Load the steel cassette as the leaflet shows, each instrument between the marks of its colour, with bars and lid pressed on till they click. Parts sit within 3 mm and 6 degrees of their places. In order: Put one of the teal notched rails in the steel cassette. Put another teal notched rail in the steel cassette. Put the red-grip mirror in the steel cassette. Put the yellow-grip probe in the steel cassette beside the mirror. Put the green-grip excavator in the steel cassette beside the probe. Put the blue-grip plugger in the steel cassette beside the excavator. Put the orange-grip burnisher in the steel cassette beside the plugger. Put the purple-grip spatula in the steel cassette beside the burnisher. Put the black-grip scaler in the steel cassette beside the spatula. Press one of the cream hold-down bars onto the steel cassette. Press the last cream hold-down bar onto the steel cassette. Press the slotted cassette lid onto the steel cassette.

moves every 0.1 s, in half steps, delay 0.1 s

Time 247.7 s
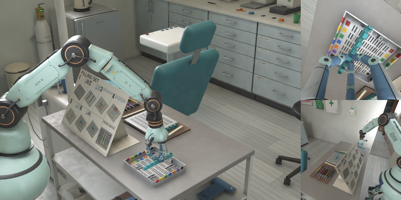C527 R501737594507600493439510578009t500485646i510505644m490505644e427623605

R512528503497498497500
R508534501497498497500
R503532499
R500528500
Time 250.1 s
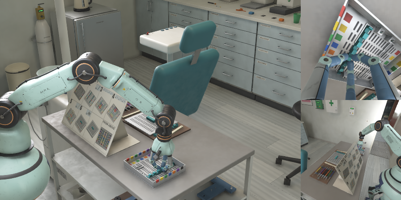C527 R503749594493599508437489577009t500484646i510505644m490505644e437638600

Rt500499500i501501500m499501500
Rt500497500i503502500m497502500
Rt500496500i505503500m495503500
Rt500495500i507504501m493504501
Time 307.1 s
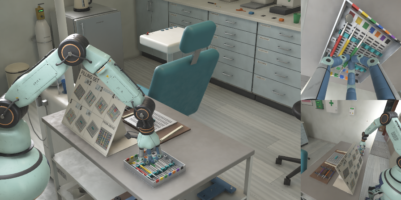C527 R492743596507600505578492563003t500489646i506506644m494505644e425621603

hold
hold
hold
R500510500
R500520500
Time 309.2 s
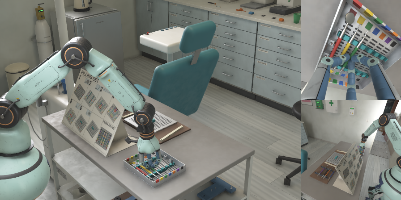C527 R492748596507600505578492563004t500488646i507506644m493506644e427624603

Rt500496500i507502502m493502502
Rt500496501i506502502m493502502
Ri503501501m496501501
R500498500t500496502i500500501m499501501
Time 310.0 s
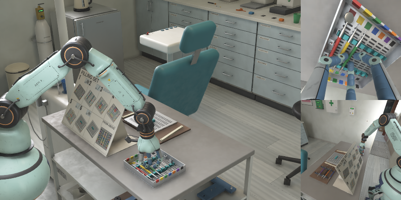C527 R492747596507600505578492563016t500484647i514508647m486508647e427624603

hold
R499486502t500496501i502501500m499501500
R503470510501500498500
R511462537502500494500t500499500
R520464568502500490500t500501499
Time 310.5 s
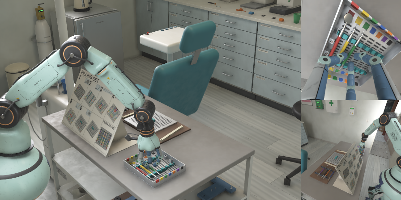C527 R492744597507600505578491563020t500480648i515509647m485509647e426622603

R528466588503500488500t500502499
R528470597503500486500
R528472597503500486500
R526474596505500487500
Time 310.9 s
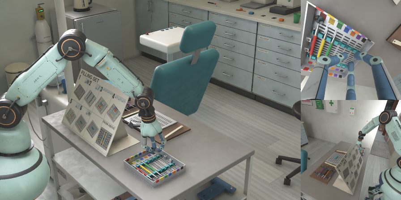C527 R497737615516599507577484562020t500482647i516509647m485509647e422618611

R525476600505500487500
R521476599505500487500
R514478600504500489500
R505482603504500489500
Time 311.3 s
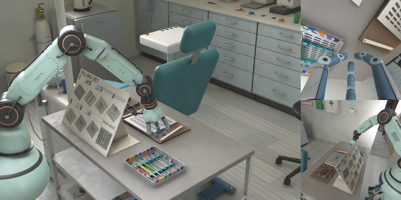C527 R503731637525596509575474561019t500482647i516509647m485509647e420617621

R492486602506498491500
R481488602507498494500
R469492600506500496500
R459498598505500498500
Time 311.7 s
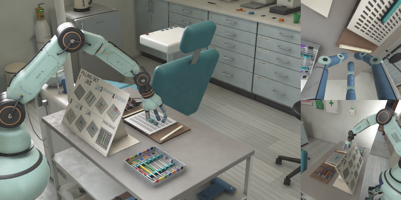C527 R502728660531594513572468561019t500482647i516509647m485509647e416617630

R448502593506498500500
R440506586506498500500
R435508582506498502500
R432508579504498506500
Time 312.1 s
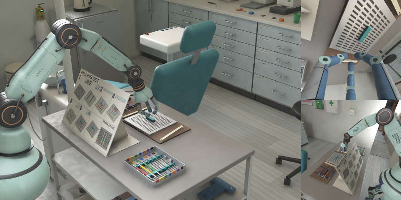C527 R491728680532593517572465560019t500482647i516509647m485509647e411616638

R431510578503498508500
R431512578501498509500
R429514575498498510500
R425514576497500512500
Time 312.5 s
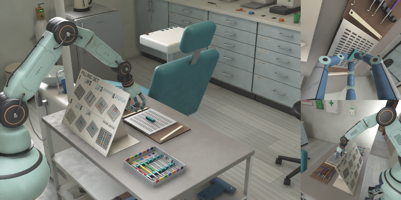C527 R475730697527594519573467560019t500482647i516509647m485509647e406615645

R426514574494500515500
R425516571488498519500
R423518569486498520500
R424518567483500521500
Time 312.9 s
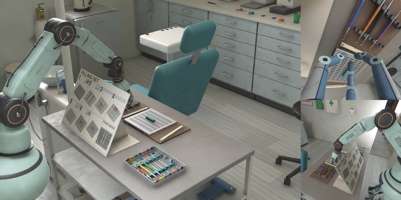C527 R458733713516598513576479562019t500482647i516509647m485509647e402619655

R432522559484500519500
R447526546487500516500
R467528528493500512500
R487524512498500506500
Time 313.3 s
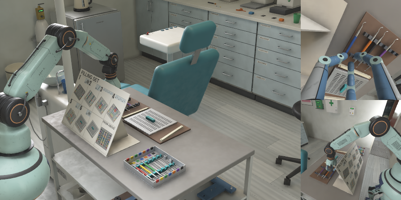C527 R443738726503600501577497564019t500482647i516509647m485509647e400628666

R497516503
R500510500
R500506500
R500504500
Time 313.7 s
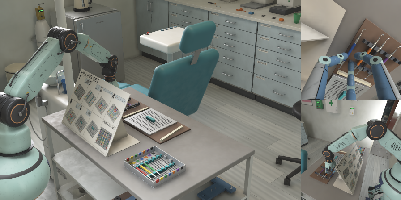C527 R441742727500600500577500564019t500482647i516509647m485509647e400631668

hold
hold
R500500500
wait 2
R498512499
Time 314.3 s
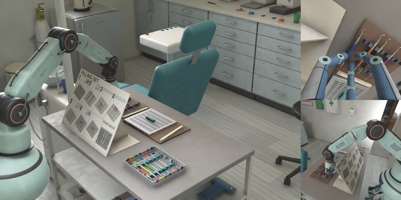C527 R441743727500600500577500564019t500482647i516509647m485509647e400632668

R499524497
R499526497500498500500
R500522500
R500514500
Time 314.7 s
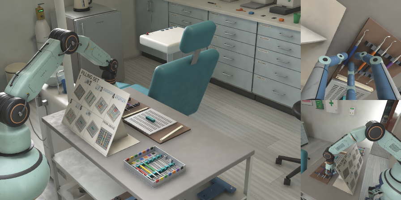C527 R441747727500600500577500564019t500482647i516509647m486509646e401633669

R501510498
R501508498m495501502
R501508498m494501502
Rm492501503
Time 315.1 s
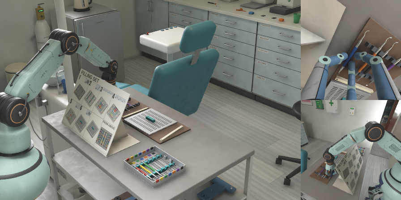C527 R441748727501600500577499564017t500482647i516509647m490509645e401634670

Rt500505500i495497500m498498502
R501506498m499497502
Rt500505500i495497500m500497502
Rt500503499i496498498m501497499
Rt500505497i492495495m505495496
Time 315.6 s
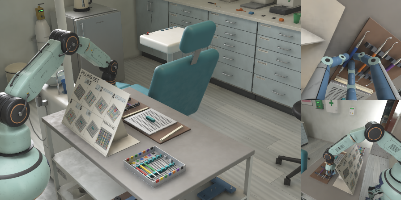C527 R441749727501600500577499564010t500487647i513507647m491507646e401635670

Ri492495496
R501502498t500505498
R501492498
R499482497
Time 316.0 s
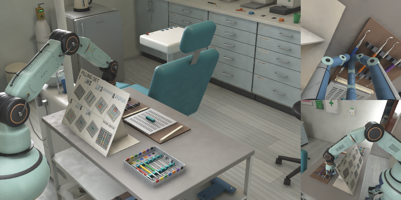C527 R441749727500600500577499564003t500489645i508505645m494506644e401635670

R500476500
R500476500t500503499i498498499m502497500
R500482500
R500490500m502497499
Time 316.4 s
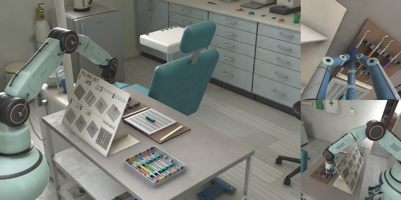C527 R441744727500600500577500564003t500489646i507506645m493506645e400632669

R500494500t500504498i497497498
hold
R500498500
hold
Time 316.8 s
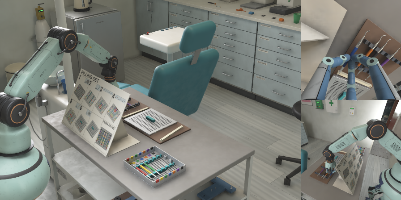C527 R441743727500600500577500564003t500490646i507506645m493505645e400631668

hold
hold
R507490494501500498500
R519478484504500495500
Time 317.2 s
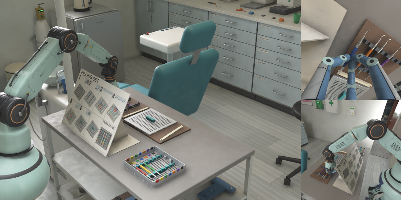C527 R441743727500600500577500564003t500490645i507506645m493505645e400631668

R542472465511500487500
R562470447516500482500
R571468435517500479500
R573470434517502479500
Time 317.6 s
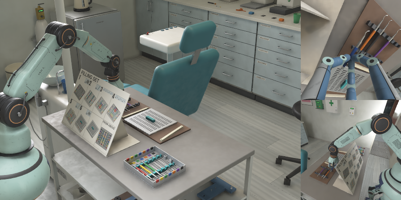C527 R452736718511599509576486563003t500490645i507506645m493505645e401624661

R574472432514502482500
R576476427510500485500
R572480425505500487500
R574482422503502488500
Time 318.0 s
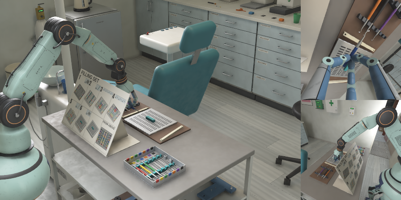C527 R469730703523595519573470561002t500490645i507506645m493505645e403616649

R571484423500502489500
R570488420498502493500
R568490419496502494500
R567492417493502495500
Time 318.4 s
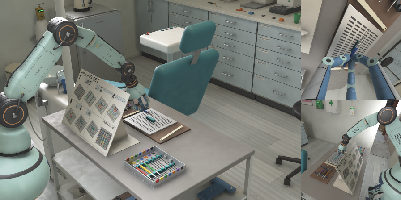C527 R485727686530594519572465560002t500490645i507506645m493505645e408614640

R560494414494502498500
R554498407494502500500
R543500401492500503500
R533504399491500505500
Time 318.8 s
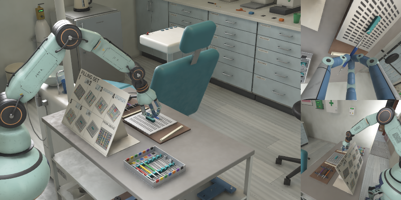C527 R498726666531594514572467561002t500490645i507506645m493505645e413615633

R524508396493502508500
R514510394494502510500
R503514394493500512500
R494516395492500516500
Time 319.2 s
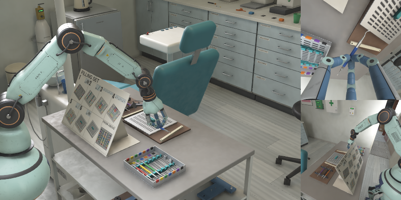C527 R502728643524597510575475562002t500490645i507506645m493505645e418616624

R487518396492502516500
R483520396492502516500
R483520396493500519500
R483520401493500517500i496496498m503496498
